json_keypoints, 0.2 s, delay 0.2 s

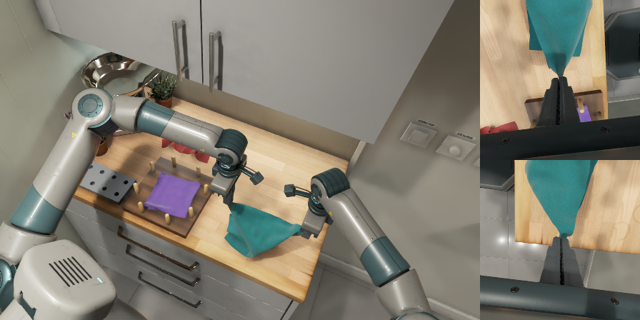R 535 -346 163, 3 0 -100, 100 -2 3, 2. L 535 -96 163, 3 0 -100, -100 2 -3, 2. Base. Camera 17 -306 1092, 57 20 -79, 41 -91 6
{"right": {"points": [531.3, -346.4, 282.9, 524.4, -345.6, 162.6, 546.3, -346.0, 163.4]}, "left": {"points": [531.5, -95.9, 282.9, 524.5, -95.7, 162.6, 546.5, -96.1, 163.3]}, "base": [0.0, 0.0, 0.000]}

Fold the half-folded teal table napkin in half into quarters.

{"right": {"points": [498.5, -344.1, 358.6, 494.5, -343.9, 238.1, 518.4, -344.4, 239.7]}, "left": {"points": [498.5, -92.2, 359.3, 494.4, -92.1, 238.8, 517.8, -92.5, 240.3]}, "base": [0.0, 0.1, 0.000]}
